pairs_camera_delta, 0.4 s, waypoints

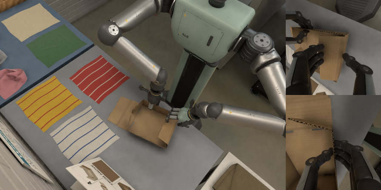R 53 60 1312, -9 51 85, 43 -75 50, 0, tips 0 -6 144, 23 9 145, 0 9 145, -23 9 145. L 168 137 1224, -44 30 84, 79 57 21, 50, tips 0 34 145, 23 -33 147, 0 -33 147, -23 -34 147. Base. Camera 1202, 8 -50 -86

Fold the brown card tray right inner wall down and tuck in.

R: position x=-1 y=+4 z=+4 rotation rx=+0.6 ry=+0.3 rz=-0.2 thumb thumb_x=+0 thumb_y=+18 thumb_z=-9 index index_x=+0 index_y=-13 index_z=-6 middle middle_x=+0 middle_y=-12 middle_z=-5 ring ring_x=+0 ring_y=-10 ring_z=-4 | L: position x=-8 y=+5 z=+14 rotation rx=-0.5 ry=+0.8 rz=-0.1 grip=+2 thumb thumb_x=+0 thumb_y=+0 thumb_z=+0 index index_x=+0 index_y=-4 index_z=+0 middle middle_x=+0 middle_y=-1 middle_z=+0 ring ring_x=+0 ring_y=+1 ring_z=+0 | base forward=+0 left=+0 turn_left=+0.0
